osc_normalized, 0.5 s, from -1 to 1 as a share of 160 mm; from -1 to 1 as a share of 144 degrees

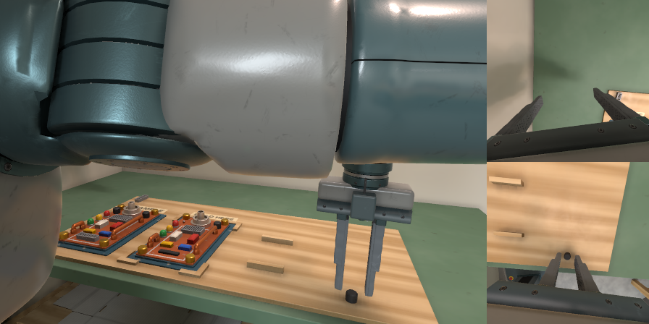R 345 -452 41, 0 0 -100, -21 -98 0, 34. L 805 274 112, 0 0 -100, 8 -100 0, 128. Base. Camera -135 -332 328, 97 13 -20, 14 -99 3

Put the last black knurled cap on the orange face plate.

[0.005, 0.007, -0.005, 0.001, 0.001, -0.001, 0.47, 0.000, 0.000, 0.000, 0.000, 0.000, 0.000, -1.00, 0.000, 0.000, 0.000]
